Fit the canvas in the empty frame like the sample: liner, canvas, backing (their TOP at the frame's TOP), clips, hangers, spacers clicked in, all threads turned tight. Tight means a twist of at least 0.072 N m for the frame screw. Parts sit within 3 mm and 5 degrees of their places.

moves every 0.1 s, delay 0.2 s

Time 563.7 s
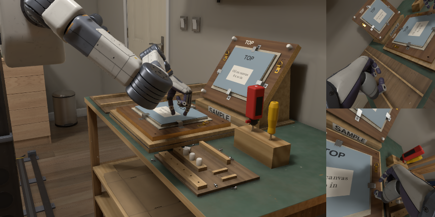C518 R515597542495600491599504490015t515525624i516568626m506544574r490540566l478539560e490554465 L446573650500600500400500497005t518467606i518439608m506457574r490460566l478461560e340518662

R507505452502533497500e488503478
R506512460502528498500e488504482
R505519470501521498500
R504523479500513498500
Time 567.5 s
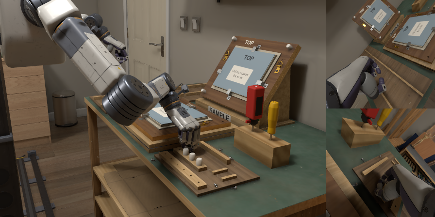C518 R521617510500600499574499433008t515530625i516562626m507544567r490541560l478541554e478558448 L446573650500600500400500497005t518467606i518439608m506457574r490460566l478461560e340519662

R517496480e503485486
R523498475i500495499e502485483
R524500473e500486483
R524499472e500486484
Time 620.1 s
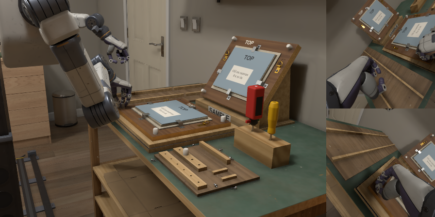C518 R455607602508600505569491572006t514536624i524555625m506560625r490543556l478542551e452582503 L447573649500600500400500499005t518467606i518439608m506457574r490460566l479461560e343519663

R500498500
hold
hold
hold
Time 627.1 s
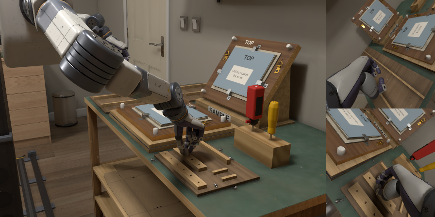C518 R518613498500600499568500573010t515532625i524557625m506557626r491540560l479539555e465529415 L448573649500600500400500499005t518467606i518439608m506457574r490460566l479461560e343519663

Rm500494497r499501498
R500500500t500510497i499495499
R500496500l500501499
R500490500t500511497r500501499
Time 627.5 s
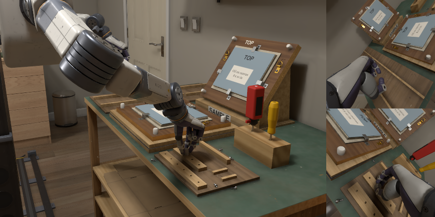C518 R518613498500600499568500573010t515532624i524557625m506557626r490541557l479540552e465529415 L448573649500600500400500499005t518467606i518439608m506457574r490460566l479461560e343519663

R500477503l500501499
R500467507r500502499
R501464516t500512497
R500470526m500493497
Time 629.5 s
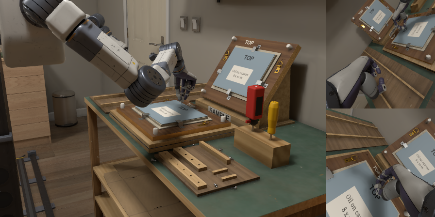C518 R519596595500600499559501581010t515532625i524557625m506557626r490543556l478541551e486561493 L448573649500600500400500499005t518467606i518439608m506457574r490460566l479461560e343519663

R501502561500498499500
R501505556500498500500e493469556
R501510543501498500500e495469543
R503513528e494477530
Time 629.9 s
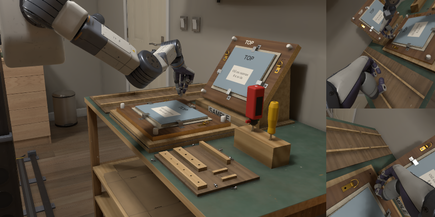C518 R519597621500600498556502583010t515532625i524557625m506557626r490543556l478541551e484553519 L448573649500600500400500499005t518467606i518439608m506457574r490460566l479461560e343519663

R502513516e493486520
R502509509e495492513
hold
R501501501
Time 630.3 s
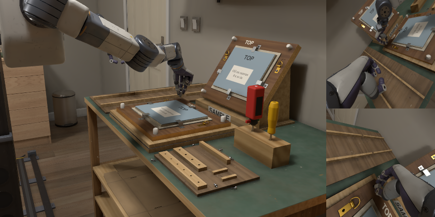C518 R520602633500600499555501583010t515532625i524557625m506557626r490543556l478541551e481543534 L448573649500600500400500499005t518467606i518439608m506457574r490460566l479461560e343519663

hold
Rt501512496i499496499m499492496
hold
hold
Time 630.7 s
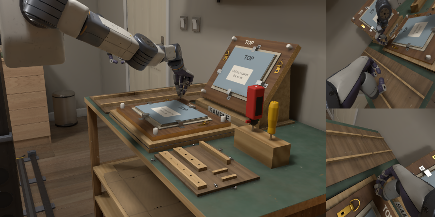C518 R520602633500600499555501583010t515532625i524557625m506557626r490543556l478541551e480542536 L448573649500600500400500499005t518467606i518439608m506457574r490460566l479461560e343519663

R499503500501500496500
R496505500502499493500e504506491
R496506500502499494500e504503492
R499504499e504499497
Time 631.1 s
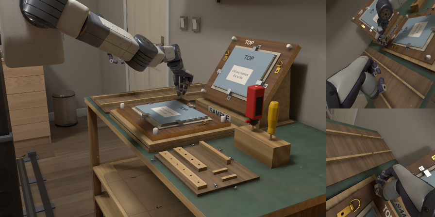C518 R520603633503600500555498583010t515532624i524557626m506557625r490543556l478541551e480543535 L448573649500600500400500499005t518467606i518439608m506457574r490460566l479461560e343519663

R500504500e502498500
R500504500e501497501
Re500498501
hold
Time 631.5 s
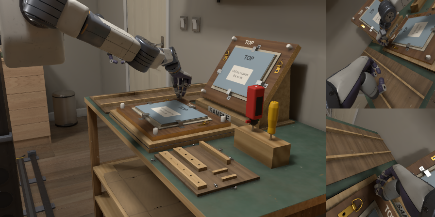C518 R519605633507600502555495584010t515532624i524557626m506557625r490543556l478541551e482543533 L448573649500600500400500499005t518467606i518439608m506457574r490460566l479461560e343519663

hold
hold
R500501500t499511497m500493497
hold
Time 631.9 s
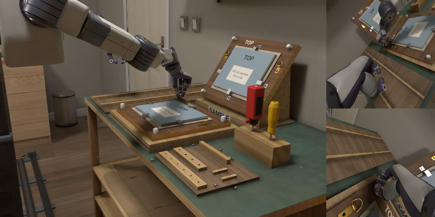C518 R519605633507600502555495584009t515532624i524557626m506557625r490543556l478541551e482543533 L448573649500600500400500499005t518467606i518439608m506457574r490460566l479461560e343519663

hold
Rt501523492i498490496m500487494r500500501l500500501
Rt504538482i496482492m499480489
R500503500t506545474i495478489m498476485
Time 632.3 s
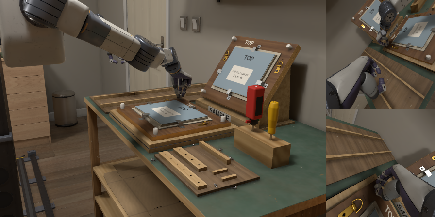C518 R519605633507600501555495584010t515532624i524557626m506557625r490543556l478541551e482543534 L448573649500600500400500499005t518467606i518439608m506457574r490460566l479461560e343519663

R499506500m498475484e500499502
R500507500r500500499l500500499e501497502
R500507500i494481490m499474483e500497502
R500510500i493483491e498499503
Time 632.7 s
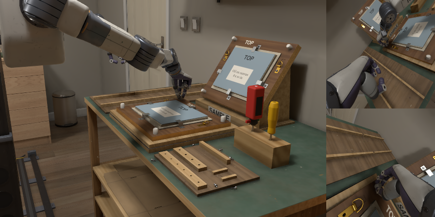C518 R519606633507600502555495584005t514535623i526554624m505558626r490543557l478542552e481542534 L448573649500600500400500499005t518467606i518439608m506457574r490460566l479461560e343519663

R500513500e497500503
R501515499i495481490m499473482e497501503
R501517500t508542475m500475485e496502504
R501517500e496503504
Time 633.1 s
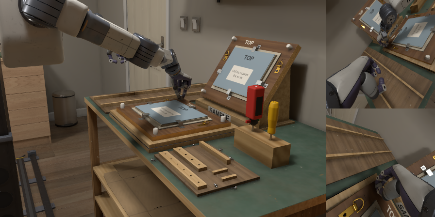C518 R519607633508600502555494584003t513536623i527552623m505559626r490543556l478542551e482541535 L447573649500600500400500499005t518467606i518439608m506457574r490460566l479461560e343519663

hold
hold
hold
hold
R502511500
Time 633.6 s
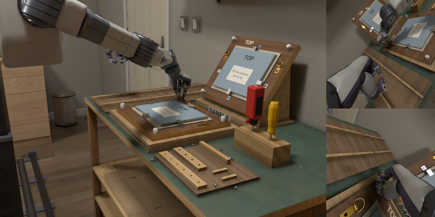C518 R519607633508600503554493584004t512537623i524552623m504559626r490543556l478542551e482540535 L447572649500600500400500499005t518467606i518439608m506457574r490460566l479461560e343519663

R502507500
R502502500
R502498500
R502498500
hold
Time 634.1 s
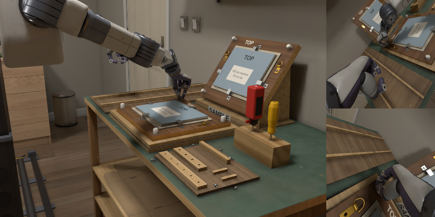C518 R519607633508600502555494584004t512537623i525552624m504560626r490543556l478542551e483540534 L448573649500600500400500499005t518467606i518439608m506457574r490460566l479461560e343519663

hold
hold
hold
Rt504523491i497491496m501486494
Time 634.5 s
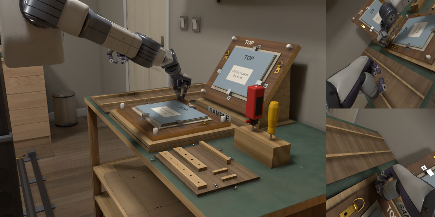C518 R519607633507600502555495584004t512537623i525553624m504560626r490543556l478542551e483540534 L448573649500600500400500499005t518467606i518439608m506457574r490460566l479461560e343519663

Rt500501500i500499500m500499500
Rt500498500i500502500m500502500
Rt500497500i500504500m499504500
R501499500t501492500i500511500m500509499r500499502l500499501
Rt502491500i500513500m501508499r500497503l501497503
Rt503493500i498512500m502504499r500498506l501498505
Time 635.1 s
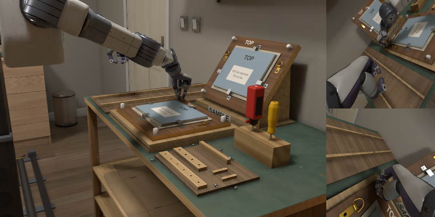C518 R519606634507600501555495584012t512533623i525557624m504563626r490543556l478541551e483540534 L448573649500600500400500499005t518467606i518439608m506457574r490460566l479461560e343519663

Rt502498501i498504501m502500500r500499504
R500498500i499500501r500500503
R500493500r500500502l500500502
R500488500m500499500r500500502
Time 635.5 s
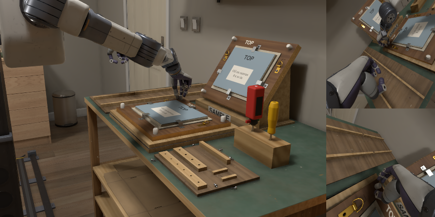C518 R519606633507600501555495584028t515525624i524569625m506569625r490540562l478539556e483540534 L448573649500600500400500499005t518467606i518439608m506457574r490460566l479461560e343519663

R500485500r500500502l501500502
R500485500r500500502l501500502
R500487500r500500502
R500491500l500500501
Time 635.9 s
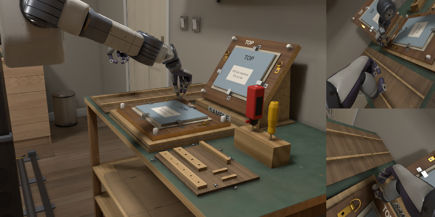C518 R519601633507600501555495584027t515526624i524568625m506568626r490540564l479539558e485538533 L448573649500600500400500499005t518467606i518439608m506457574r490460566l479461560e343519663

R500496500l500500501
hold
hold
Rt501499500i500502500m500499499
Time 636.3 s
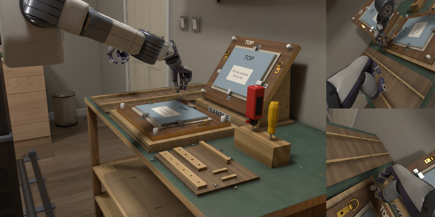C518 R519598633507600501555495584026t515526624i524568625m506568626r490540566l479539560e486537532 L448573649500600500400500499005t518467606i518439608m506457574r490460566l479461560e343519663

Rt500491501i499511502m499492494
Rt500478502i497525502m499481478
Rt500468500i493531499m500480463
Rt500472497i493525496m501488462
Rm501495473
Rt500493498m501497490
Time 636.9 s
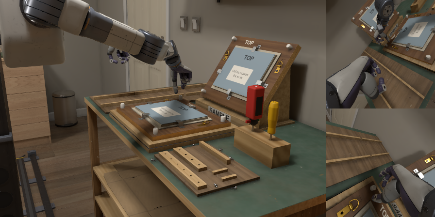C518 R519598633507600501555495584050t515505627i521592627m505548602r490540566l479539560e486537532 L448573649500600500400500499005t518467606i518439608m506457574r490460566l479461560e343519663

Ri499502499m500499495
hold
hold
hold
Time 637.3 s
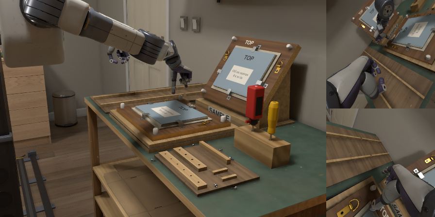C518 R519598633507600501555495584071t515488623i516606623m506543576r490540566l479539560e486537532 L448573649500600500400500499005t518467606i518439608m506457574r490460566l479461560e343519663

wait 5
R502500486500498500500t500510502i499483501e513497483
R504501469501496500500t500512501i499481497e524500463
R507502451502494500500t500513501i500483493e530503443
R506504440502492501500t500510497i501487484
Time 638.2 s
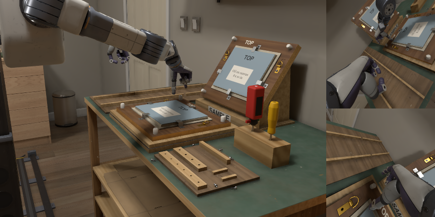C518 R520598630508600501553495585061t515493624i515596625m506544575r490540566l479539560e488537530 L448573650500600500400500499005t518467606i518439608m506457574r490460566l479461560e343519663

R507504436502491501500t500510491i502489487
R507503436502491501500t501513483i502490492
R507502436502491501500i501491498
R506503436502491501500t501511491i501489500e507490434
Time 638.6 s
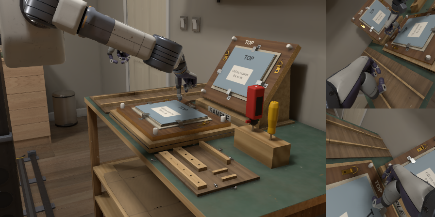C518 R523599606507600506543492590036t516509619i516576608m506544575r490540566l479539560e499538504 L448573649500600500400500499005t518467606i518439608m506457574r490460566l479461560e343519663

R507503435502490501500t501510497i501495500
R508503436502491501500t501510499i501496500
R508503436502491501500t500504499i500497499
R507503438502491501500t500506497i502489495m500500497r500500498l500500498
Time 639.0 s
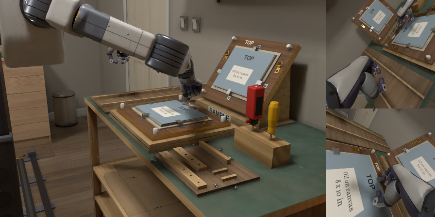C518 R525600583506599509532489594019t517521607i517566608m506544575r490540566l479539560e502536476 L448573649500600500400500499005t518467606i518439608m506457574r490460566l479461560e343519663

R506502445501492500500t500501500i500499500m500500499r500500501l501500500
R506501454501493500500t500502500m500500501r500500501l500500501
R504502467501495501500t501504499i500499500m500500501r499500500l500500501
R503501477501497501500t500502501i499502501m500500501r499500500
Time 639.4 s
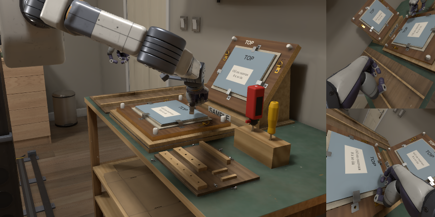C518 R528601555504599513520487597009t517528606i519561606m506544573r490540565l479539559e499529454 L448573649500600500400500499005t518467606i518439608m506457574r490460566l479461560e343519663

R501501489t500500501
Rr500500501
R500500500
hold
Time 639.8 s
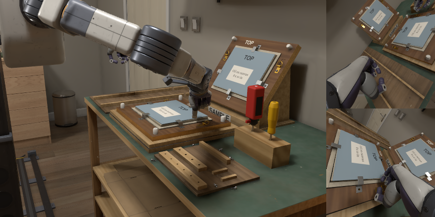C518 R529602547503599514516485598008t517530607i518564608m506544574r490540566l478539560e496528446 L448573649500600500400500499005t518467606i518439608m506457574r490460566l479461560e343519663

B500499500
B500493500
B500481500
B500466500
B500453501
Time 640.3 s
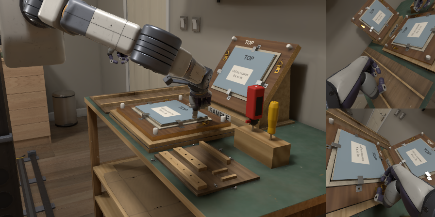C518 R530601546503599514516486598009t517529607i518564608m506544574r490540566l478539560e496528445 L448573648500600499400500499005t518467606i518439608m506457574r490460566l479461560e343519662

B500445501
B500439500
B499436500
B499437501
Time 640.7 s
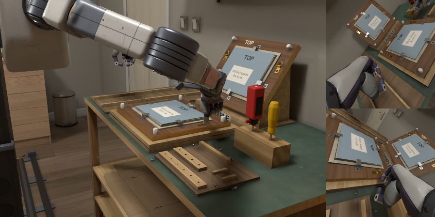C518 R539602527503599514516486598009t517529607i518564608m506544574r490540566l478539560e504528430 L458573630500600500400500498005t518467606i518439608m506457574r490460566l479461560e351519646

B500441501
B500449500
B500460500
B500472500
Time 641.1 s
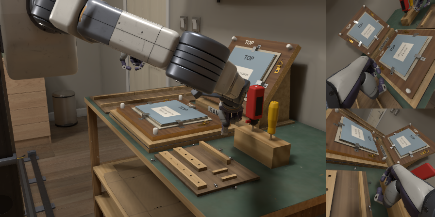C518 R550602504503599514516486598009t517529607i518564608m506544574r490540566l478539560e516528406 L469573606500600500400500498005t518467606i518439608m506457574r490460566l479461560e362519623

B500487501
hold
hold
hold
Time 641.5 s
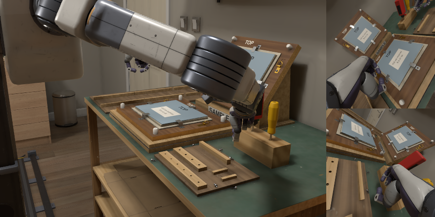C518 R555602495502599514516485598009t517529607i518564608m506544574r490540566l478539560e522528394 L474573597500600500400500498005t518467606i518439608m506457574r490460566l479461560e368519611

hold
hold
hold
hold
